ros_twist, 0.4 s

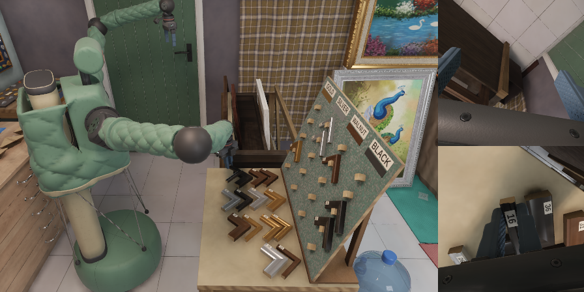R 586 -391 804, 10 -5 -99, 96 27 8, 15. L 609 379 1239, 0 0 -100, 0 100 0, 110. Base. Camera -26 -1444 1689, 40 75 -54, 88 -47 -1

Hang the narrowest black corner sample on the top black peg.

right_twist: {linear: {x: 0.024, y: -0.206, z: 0.117}, angular: {x: -0.23, y: -0.37, z: 0.01}}
right_gripper: {position: 0.000}
left_twist: {linear: {x: -0.001, y: -0.003, z: 0.001}, angular: {x: 0.00, y: 0.00, z: 0.00}}
left_gripper: {position: 0.110}
cmd_vel: {linear: {x: 0.000, y: 0.000}, angular: {z: 0.002}}
